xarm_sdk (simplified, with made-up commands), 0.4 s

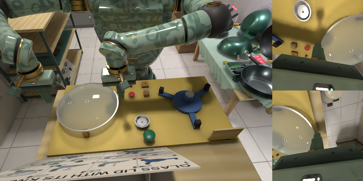R 515 -283 107, 1 0 -100, 13 -99 0, 0. L 477 -18 100, 0 1 -100, 14 -99 -1, 0. Base. Camera 885 71 573, -67 -5 -74, -6 100 -2
right.set_servo_cartesian([515.3, -283.4, 106.5, -179.8, -0.4, 7.7])
right.set_gripper_position(0)
left.set_servo_cartesian([476.9, -18.0, 100.2, -179.6, -0.3, 8.0])
left.set_gripper_position(0)
base.move(0.0, 0.0, 0.0)

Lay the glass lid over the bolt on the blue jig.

right.set_servo_cartesian([514.9, -284.3, 85.5, -179.8, -0.3, 7.7])
right.set_gripper_position(3)
left.set_servo_cartesian([477.1, -18.1, 82.6, -179.6, -0.3, 8.0])
left.set_gripper_position(1)
base.move(0.1, -0.1, 0.0)
